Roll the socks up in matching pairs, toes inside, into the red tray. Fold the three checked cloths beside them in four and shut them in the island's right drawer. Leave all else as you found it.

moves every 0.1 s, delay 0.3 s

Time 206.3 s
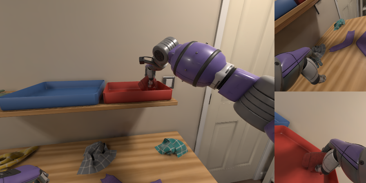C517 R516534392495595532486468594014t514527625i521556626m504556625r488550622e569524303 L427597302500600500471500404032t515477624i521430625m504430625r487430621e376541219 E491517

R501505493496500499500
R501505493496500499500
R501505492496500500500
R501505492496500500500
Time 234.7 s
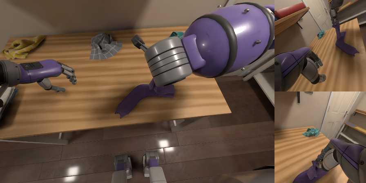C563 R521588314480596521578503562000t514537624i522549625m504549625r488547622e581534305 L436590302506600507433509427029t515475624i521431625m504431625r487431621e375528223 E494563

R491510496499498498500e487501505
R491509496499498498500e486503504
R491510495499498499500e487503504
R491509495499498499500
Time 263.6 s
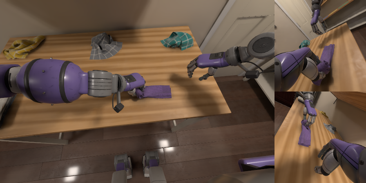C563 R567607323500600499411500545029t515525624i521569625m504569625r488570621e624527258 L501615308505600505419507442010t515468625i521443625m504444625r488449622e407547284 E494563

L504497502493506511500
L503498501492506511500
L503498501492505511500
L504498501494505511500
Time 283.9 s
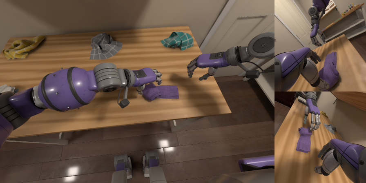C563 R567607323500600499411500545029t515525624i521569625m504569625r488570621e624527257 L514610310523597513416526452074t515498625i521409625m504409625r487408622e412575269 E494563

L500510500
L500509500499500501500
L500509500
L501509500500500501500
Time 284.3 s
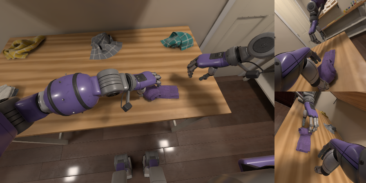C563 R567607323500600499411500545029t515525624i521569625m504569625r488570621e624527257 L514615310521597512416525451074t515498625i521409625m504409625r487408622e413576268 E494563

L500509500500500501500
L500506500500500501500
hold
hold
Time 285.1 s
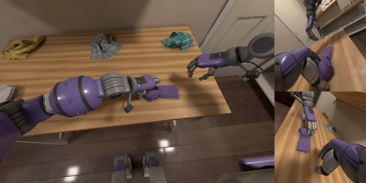C563 R567607323500600499411500545029t515525624i521569625m504569625r488570621e624527257 L514620310519597512416523451074t515498625i521409625m504409625r487408622e414578267 E494563

L501500501502500496500t500490500i500512500m500512500r500512500
L501499501503500496500t500491500i500512500m500512500r500512500
L500500500503500496500t500490500i500512500m500512500r500512500
L500500500502500495500t500490500i500505500m500505500r500505500
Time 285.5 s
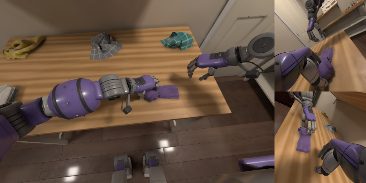C563 R567607323500600499411500545029t515525624i521569625m504569625r488570621e624527257 L515620310524596515417528451049t515487625i521423625m504423625r487422622e413579265 E494563

L500500500502500495500t500489500i500505500m500505500r500505500
L500501500502500496500t500497499m500502500r500507500
L501501500502500496500t501494498i500508499m500505500r500509500
L501501501502500496500t501490497i500510498m501506499r500507500
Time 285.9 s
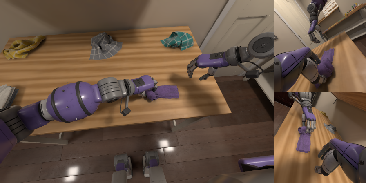C563 R567607323500600499411500545029t515525624i521569625m504569625r488570621e624527257 L515619310531593518419535453026t515475625i521435626m504435625r487434622e411580262 E494563

L500501500503500496500
L500501500503500496500t501493498m500503499r500503500
L500501500502500496500t500496499m500502500
L501501501502500496500t500499500r500502500
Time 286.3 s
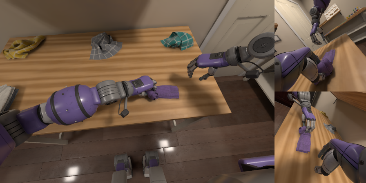C563 R567607323500600499411500545029t515525624i521569625m504569625r488570621e624527257 L516619310536591521422541454010t515467623i521443625m504441625r487444622e411581260 E494563

L501502501502500496500t500500501i500502500r500502500
L501502500503500496500t500501501
L500501500503500497500r500502500
L500501500502500497500
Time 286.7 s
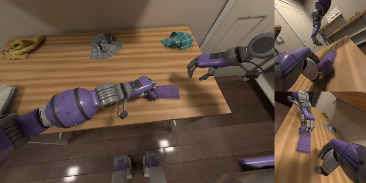C563 R567607323500600499411500545029t515525624i521569625m504569625r488570621e624527257 L516620311541588524424548455008t515466623i521443625m504443625r487446622e410582257 E494563

L501501501
Lt501500500r500501500
hold
hold
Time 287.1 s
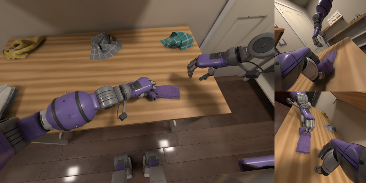C563 R567607323500600499411500545029t515525624i521569625m504569625r488570621e624527257 L516620311545585527426552457009t515468624i521444625m504443625r487448622e410583255 E494563

L502495501497502504500i500501500
L503491501495503510500
L504489502494504512500m500500501
L505490501493505513500e505476536
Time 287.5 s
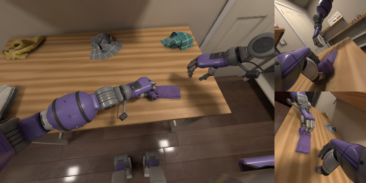C563 R567607323500600499411500545029t515525624i521569625m504569625r488570621e624527258 L517620311544586525425550457010t515469624i521444625m504443625r487449622e410582257 E494563

L505491501493505514500
L504494502494505515500m500501500r500501500
L505496501494505514500t500499500
L505495501494505514500
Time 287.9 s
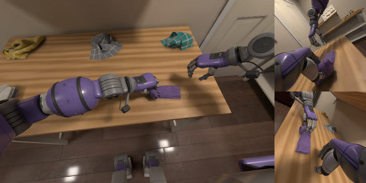C563 R567607323500600499411500545029t515525624i521569625m504569625r488570621e624527257 L518616311528595515415531458010t516469624i521444625m504443626r487449622e413574271 E494563

L505495501494505514500
L505496501494505515500i500502500
L505496501494504514500
L505496501495504514500m500501500
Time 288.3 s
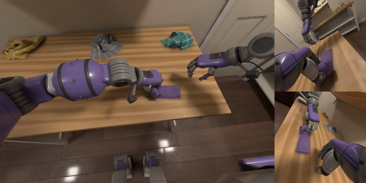C563 R567607323500600499411500545029t515525624i521569625m504569625r488570621e624527257 L519614311508600505408510463010t515469624i521444625m504444626r487450622e420566282 E494563

L505496501494504515500r500501500
L505496501494505515500
L506497501496505514500t500498500
L506499500497505513500
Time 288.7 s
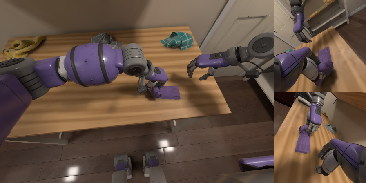C563 R567607323500600499411500545029t515525624i521569625m504569625r488570621e624527257 L520613311488599497406487469009t515469624i521445626m504444626r487450622e430560291 E494563

L506500500497505513500i500502500
L506501500497505513500m500501500
L507501500498504513500t500497500r500501500
L507501500498504513500i499502499
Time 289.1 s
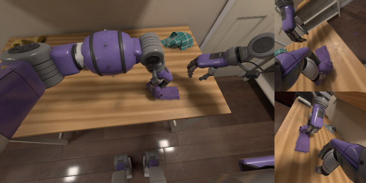C563 R567607323500600499411500545029t515525624i521569625m504569625r488570621e624527257 L522612311468594493408467477009t515469625i521445626m504445626r487451622e442555296 E494563

L507500500498505514500i499503499m500502499r500501500
L506501500497505513500t500496499r500501500
L506501500497505513500
L506502500498504513500e532501495
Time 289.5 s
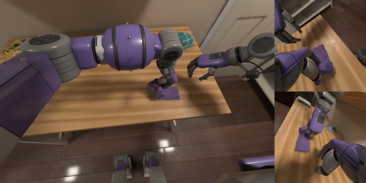C563 R567607323500600499411500545029t515525624i521569625m504569625r488570621e624527257 L524612311450586492415449484008t515469625i521446626m504446625r487452622e455551298 E494563

L507503500499504511500e530503494
L508505499499504509500
L507506500500503508500
L507506500500503508500e525504491
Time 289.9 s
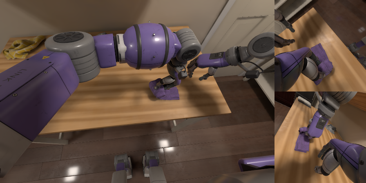C563 R567607323500600499411500545029t515525624i521569625m504569625r488570621e624527258 L526613311435576493425435492007t515468625i521446626m504446625r487453622e468551297 E494563

L507506500500503508500e525506489
L507506499499503507500e524505489
L504504499500502505500
hold
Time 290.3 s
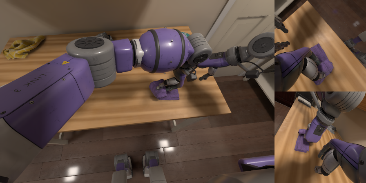C563 R567607323500600500411500545029t515525624i521569625m504569625r488570621e624527258 L528615311426567495433426495007t515468625i521446626m504446625r487453622e479552293 E494563

hold
L500500500
R501500500 L500500500500500498500m500501500
R505500502 L501499500500500493500t500501500i501497501m499495501r500493501
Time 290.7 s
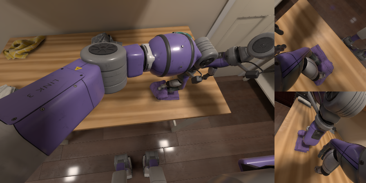C563 R567607323500600499411500545029t515525624i521569625m504569625r488570621e624527258 L529616311423564497436423497007t515468625i521446626m504446625r487453622e483553292 E494563

R509499505500501500500 L500498500500500488500t499509500i501486501m499486501r499483501
R511499506 L501497500501500484500t500513500i500483500m500484500r500475500
R512499506500501500500 L503497500501500482500t500512499i499483498m500483499r501482500
R512499506 L504498500500500483500r501491499
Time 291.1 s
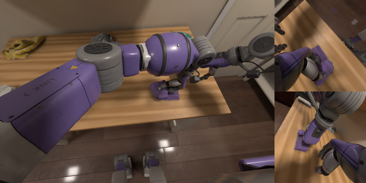C563 R569607324500600500411500545029t515525624i521569625m504569625r488570621e624527257 L530616311429571497429429496015t515471625i521441627m504440626r487445623e477553293 E494563

R511499507500501500500 L504499500500500486500r500494499
R511499507500501499500 L504499500500500488500t500501500i500498500r500496499
R511499506500501499500 L504499500500500490500
R512500506500501500500 L504499500500500491500
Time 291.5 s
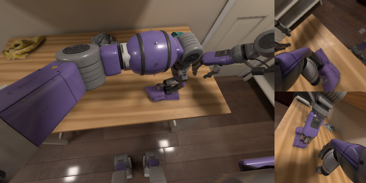C563 R574606327500600500411500546029t515525624i521569625m504569625r488570621e624528257 L532615311448585498415448496043t515482624i521424625m504424625r487426622e466557295 E494563

R512500506500502500500 L505499500501500492500
R512499507 L505500501500500494500
R511499506500501500500 L505500500500500495500
R511499506 L504500500500500496500
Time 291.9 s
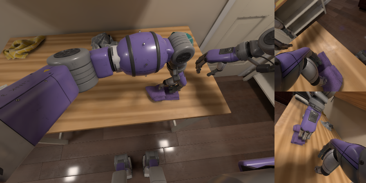C563 R579606329500600499412500548029t515525624i521569625m504569625r488570621e624528258 L534615311460592499409460496044t515483624i521424625m504424625r487423621e460559294 E494563

R511499506500501500500 L503500500
hold
R502500501
hold
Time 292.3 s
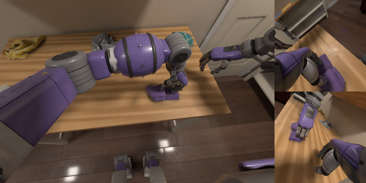C563 R584606332500600499413500549029t515525624i521569625m504569625r488570621e623528258 L536615311465594499406465496044t515483624i521424625m504424625r487423621e459561294 E494563

R500500500
L500500500500500499500t500503500i500497500m500497500r500497500
L502499500500500494500t500508500i500491500m500492500r500491500e491497503
L505498501501500489500t500509500i500491500m500491500r500490500
L506498501501500486500t500507500
L506497500500500484500
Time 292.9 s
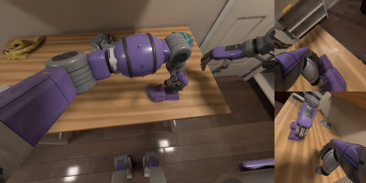C563 R584606332500600499413500549029t515525624i521569625m504569625r488570621e623528258 L537615311468595499405468496051t515486624i521420625m504420625r487420622e458560294 E494563

L504494500500500485500
L502490500501500487500
L501488500501500487500
L501487500500500487500
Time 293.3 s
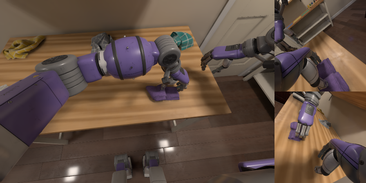C563 R584605332500600499413500549029t515525624i521569625m504569625r488570621e623528258 L540613312489599500401489495064t515493624i521414625m504414625r487413621e450564292 E494563

L501487500500500487500
L499488500500500487500
L488491500501498490500
L477494500501495492500
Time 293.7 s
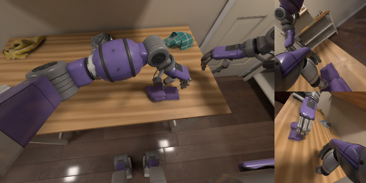C563 R584605332500600499413500549029t515525624i521569625m504569625r488570621e623528258 L541608312507600501400507495064t515493624i521414625m504414625r487413621e443567290 E494563

L471496501501493494500
L471497500500494494500e466503485
L470497501500494494500e465501484
L473497500500494494500
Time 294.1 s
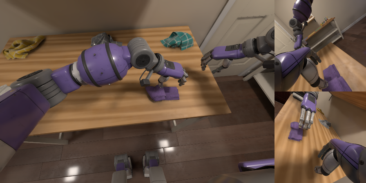C563 R584605332500600499413500549029t515525624i521569625m504569625r488570621e623528258 L534605312520598503402520490064t515493624i521414625m504414625r487413621e432570285 E494563

L482498500
L493499500500499499500
hold
hold
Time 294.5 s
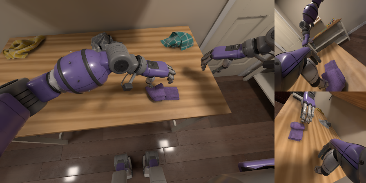C563 R584605332500600499413500549029t515525624i521569625m504569625r488570621e624528258 L524603312527596505405527482064t515493624i521414625m504414625r487413621e420571279 E494563

hold
hold
L500506498t500505500i500495500m500495500r500495500
L499511496t500507500i500493500m500493500r500493500
L498514495
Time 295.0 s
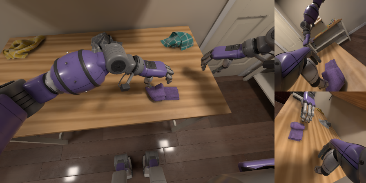C563 R584605332500600499413500549029t515525624i521569625m504569625r488570621e623528258 L523603312527596505405527483064t515493624i521414625m504414625r487413621e420571278 E494563

L497513495500500501500
L497513495
L498513496500500501500
L499512497
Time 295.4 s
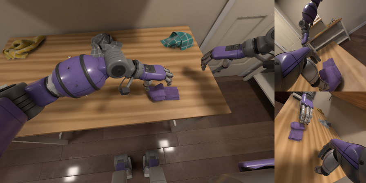C563 R584605332500600499413500549029t515525624i521569625m504569625r488570621e623528258 L523608310526596505405527482077t515500624i521407625m504407625r487406621e419573276 E494563

L500510499500500501500
L500510500
L500510500499500502500
L500509500
